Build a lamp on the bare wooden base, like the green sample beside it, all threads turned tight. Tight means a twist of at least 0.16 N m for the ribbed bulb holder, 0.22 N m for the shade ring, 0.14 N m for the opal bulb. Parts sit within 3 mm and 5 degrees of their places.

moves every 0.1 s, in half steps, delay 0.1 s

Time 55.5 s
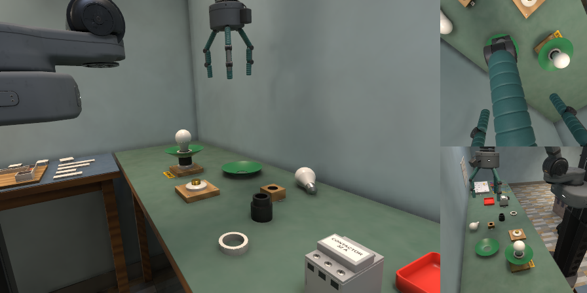C512 R507487454500599513411506454128e459394414

hold
R500502500
R500510500e500510500
R500520500e500520500
R500528500e500530500
R500536500e500536500
R500544500e500540500
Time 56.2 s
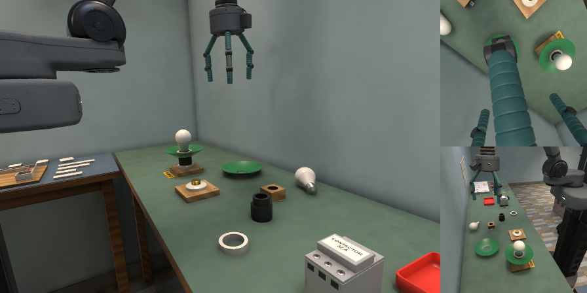C512 R507492454500599513411506454128e460400414

R500550500e501542502
R500546500e502542500
R500544500e500542500
R500542500e500542500
R500542500e500542500
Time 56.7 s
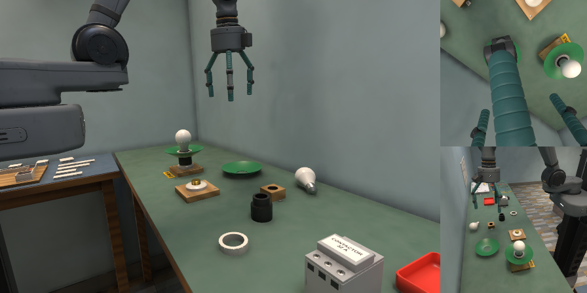C512 R507505454500599513411506454128e460412415

R500540500e500540500
R500540500e500540500
R500538500e498540500
R500540500e500540500
R500540500e500540500
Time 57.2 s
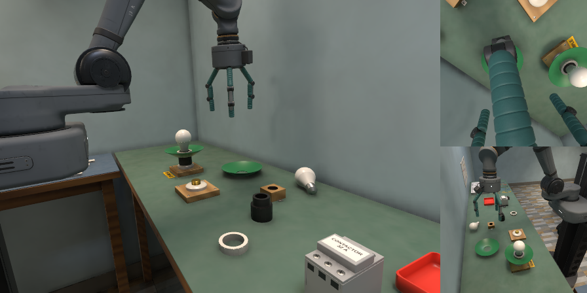C512 R507516454500599513411506454128e460423415

R500538500e500540500
R500540500e500540500
R500540500e500540500
R500540500e500540500
R500540500e500540500
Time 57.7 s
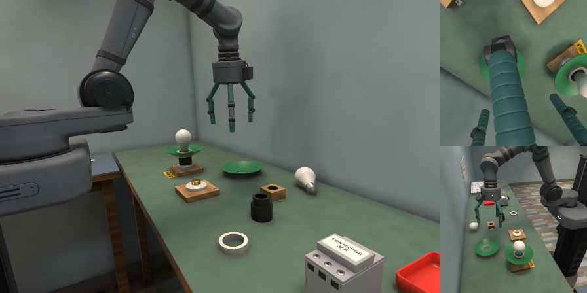C512 R507527454500599513411506454128e460434415

R500538500e500540500
R500540500e500540500
R500540500e500540500
R500540500e500540500
R500538500e498540500
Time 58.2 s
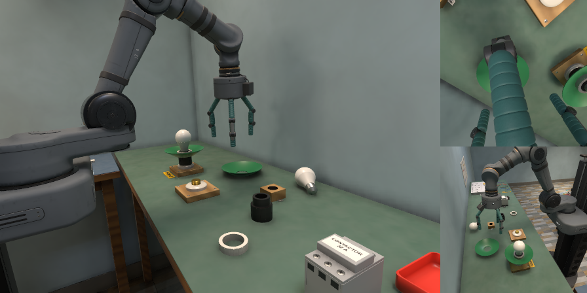C512 R507538454500599513411506454128e460445415

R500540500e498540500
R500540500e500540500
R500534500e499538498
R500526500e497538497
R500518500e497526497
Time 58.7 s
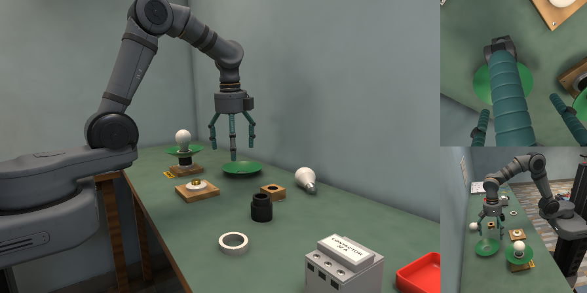C512 R507548454500599513411506454128e460455414

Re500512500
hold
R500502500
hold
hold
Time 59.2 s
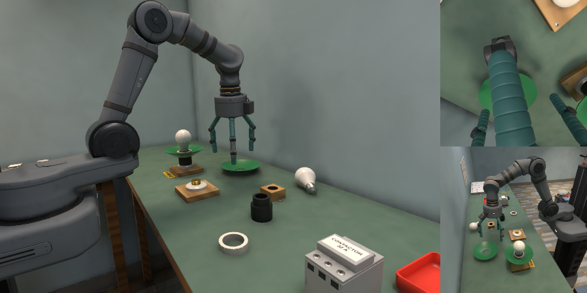C512 R507549454500599513411506454128e459457414

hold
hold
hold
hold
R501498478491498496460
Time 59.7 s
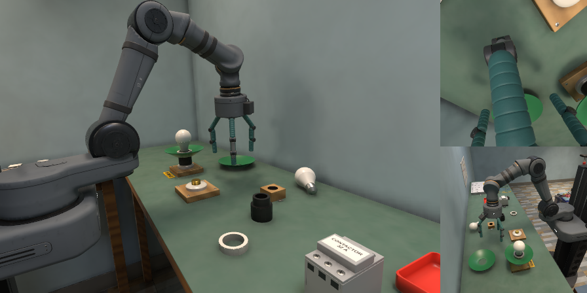C512 R507550454500599513411506454128e459457414

R503496453482498491460
R504494433474496489460
R505494421470496488460
R505492415466496487460
R503492414464494487460
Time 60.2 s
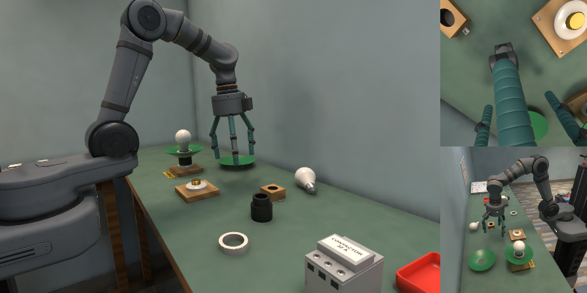C512 R508548438509599493413504450104e454455413

R505492415464494489466
R507492413464496489500
R505492415464496489500
R503490414464496489500
R504490417464496489500
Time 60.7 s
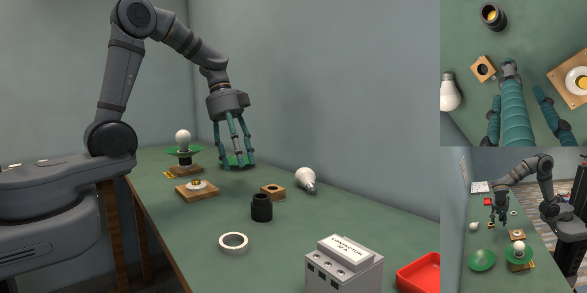C512 R509546415521590462416497445066e449454413

R505490423467496490500
R505492439473498491500
R502494457481498495500
R501498478488498497500
R500500492496500499500
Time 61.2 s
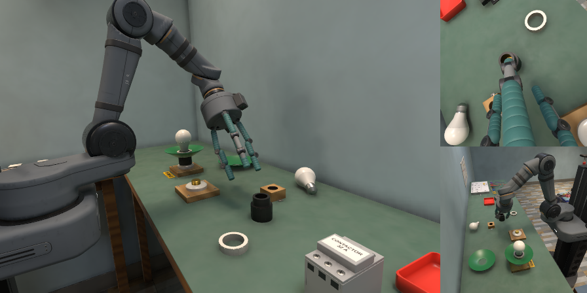C512 R511544398529577444417490444066e448453413

hold
hold
R503506495507500504500
R507510487516498510500
R510514478523498514500
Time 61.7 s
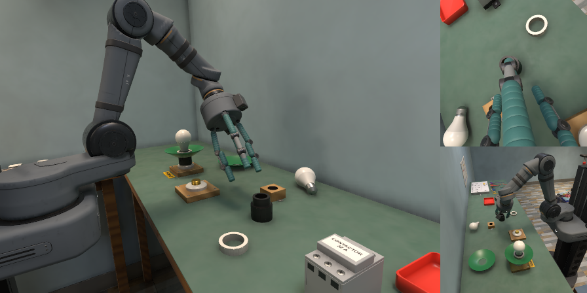C512 R511544397528579446418490444066e449453410

R512518476527496517500
R512520476531496518500
R514518477531496518500
R514518477531496518500
R512520476531494516500
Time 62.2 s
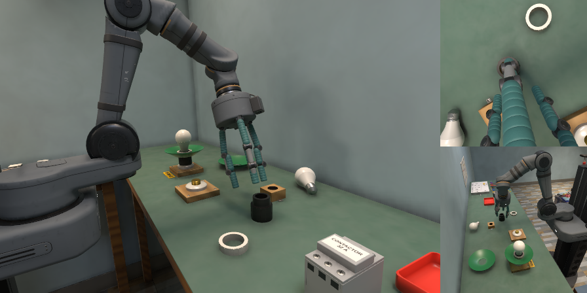C512 R514549391515594469421492439066e454452397

R512522476531494516500
R512526476531494516500
R513536481528492513500
R510544484522492510500
R504544491513494505500
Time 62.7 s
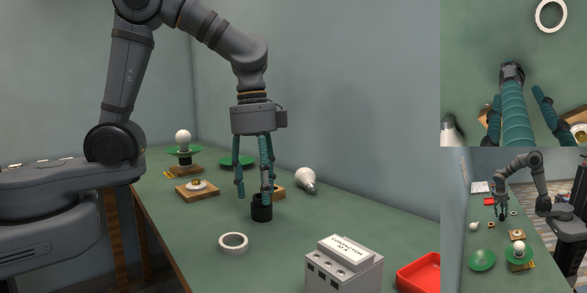C512 R518557385501600496426499433066e467454384

R501536496505494503500
R498520500
R498508500
hold
R500500500500500498476
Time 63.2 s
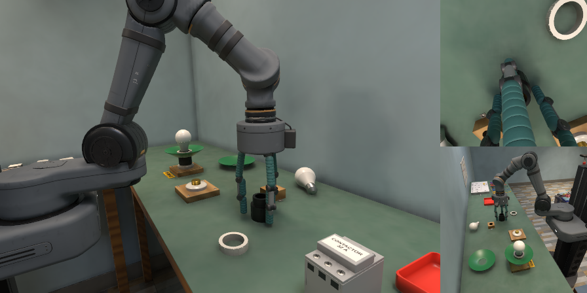C512 R518564384499600500428499431066e470456383

hold
hold
hold
hold
hold
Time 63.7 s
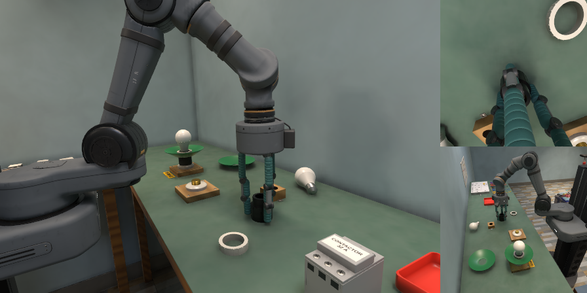C512 R518564384500600501428500431046e470456383

hold
hold
R500476500500492500500
R500454502500482500500
R497448503500480500500
R494456507500480502500
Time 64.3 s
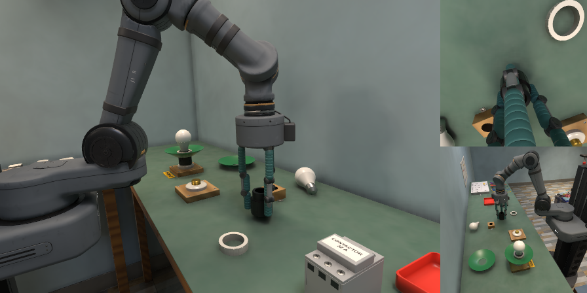C512 R518557384500600501434500425045e466454383

R483470518500480502500
R468484531500476500500
R451492548500472500500
R442494560500468500500
R437496565500464502500
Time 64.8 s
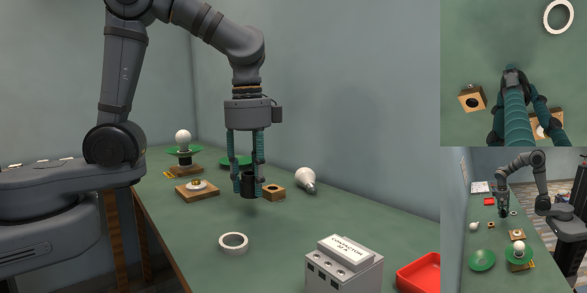C512 R509551392500600500453500412045e455451386

R435496564500464502500
R435496564500464502500
R437498565501464502500
R437498563501464502500
R437496563501466502500
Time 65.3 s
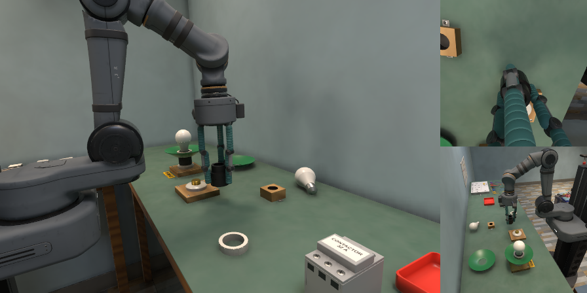C512 R490550412500600500490500401045e441450391

R440496559500468502500
R448498553500470500500
R464504536502478500500
R478508521501484502500
R492506508
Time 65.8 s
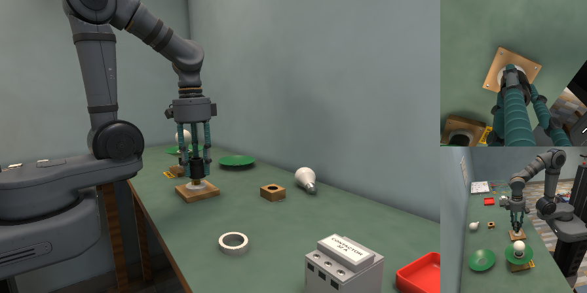C512 R478551424500600499514500401045e435450393

hold
hold
hold
R502502500
R502506500
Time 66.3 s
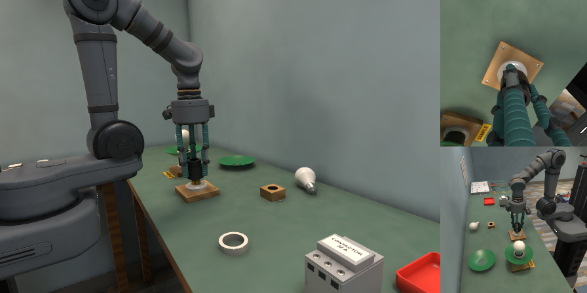C512 R478551424499600500515500401045e436450393

R500510500
R500512500
R500514500
R500514500500506498500
R500508500500544498500
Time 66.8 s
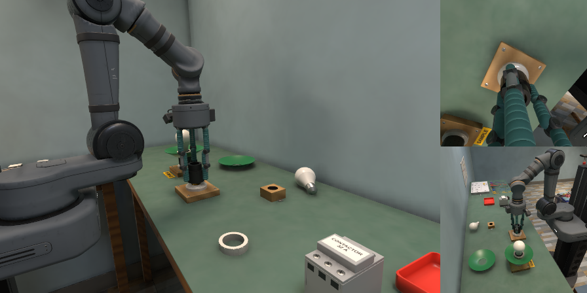C512 R478554424499600500513500401045e437450394

R500504500500582500500
R500504500500602500500
R500504500500604500500
R500504500500606500500
R500504500500606500500
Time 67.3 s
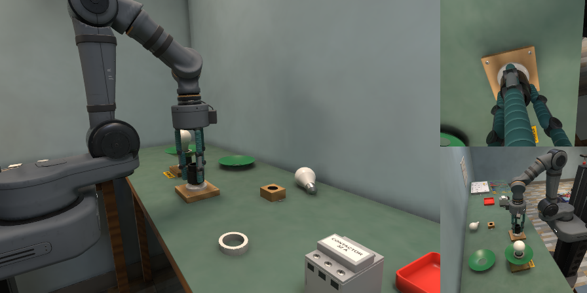C512 R478554424500600500432500427045e434450399

R500504498500606500500
R500504498500604500500
R500504498500606500500
R500502498500604500500
R500502498500604500500
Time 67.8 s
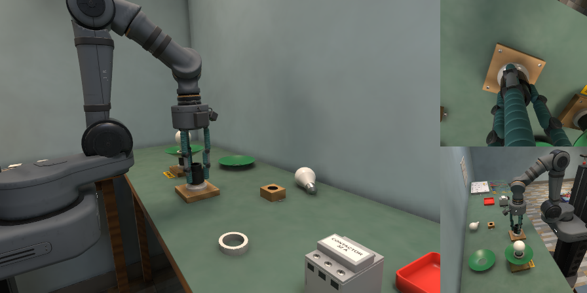C512 R478554424500600500401500516045e431450404

R500502498500606500500
R500502498500606500500
R500502498500600500500
R500502498500562500500
R500502498500522500500
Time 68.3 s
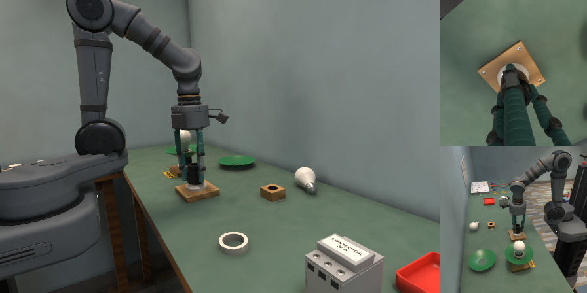C512 R478554424500600500447500585045e430450408

hold
hold
R500502498500500500510
hold
hold
hold
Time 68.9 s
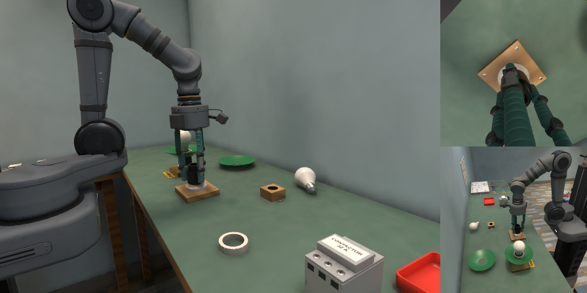C512 R478555424500600500448500585055e430451408

R500500500500478500500
R500500500500434500500
R500500500500404500500
R500498500500396500500
R500498500500394500500
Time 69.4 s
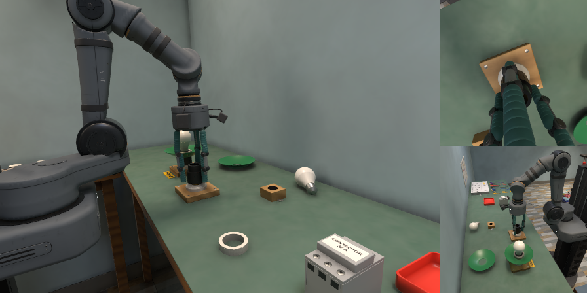C512 R478555424500600500413500549055e431450405

R500500500500396502500
R500502500500396502500e514500477
R500500500502394500500
R500500500502394500500
R500500502502394500500
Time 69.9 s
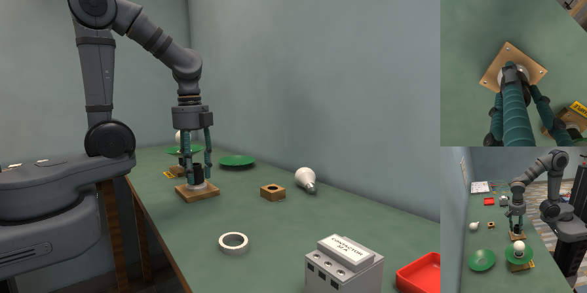C512 R478555424500600500412500453055e433450400

R500500500500396500500
R500500500500396500500
R500500500500396502500
R502500500501396502500
R502500500502396500500
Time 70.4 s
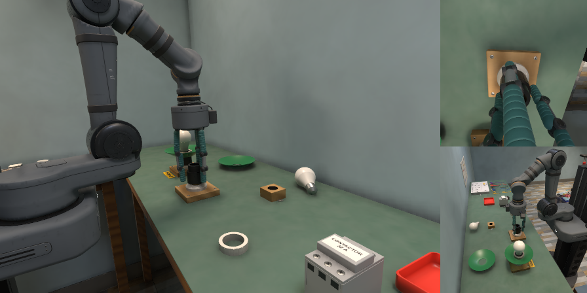C512 R478555424500600499491499400055e437450395

R500498500502396500500
R498498500500394500500
R500500500500394500500
R502500500500396500500
R500500500500396500500
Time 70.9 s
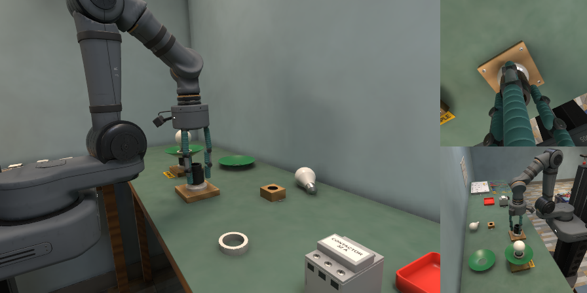C512 R478554424500600500584500446055e440450390

R500500500500396502500
R500500500500396502500
R500500500502394500500
R500500500502396500500
R500500500500396500500
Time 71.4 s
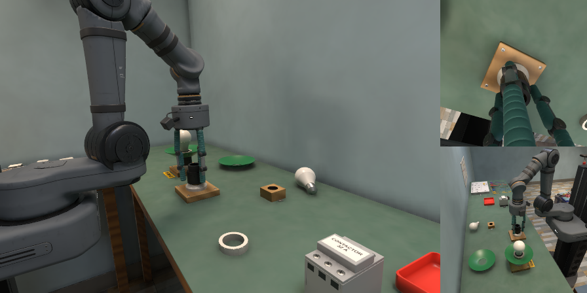C512 R478554424500600500595500532055e444450386

R500500500500394500500
R500500500500394500500
R500500500500396500500
R500500500500418500500
R500500500500460502500
